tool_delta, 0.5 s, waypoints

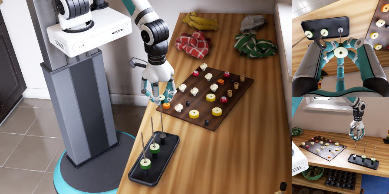R -14 748 1011, 0 100 0, 99 0 11, 30, tips 0 -21 147, 22 -7 146, 14 20 146, -14 19 147, -22 -7 146. Base. Camera 1797, -5 59 81, 100 8 0

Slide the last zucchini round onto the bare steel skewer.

R500500535500500500485t500507497i496501498m495494497r505493496l503502498 B500500500
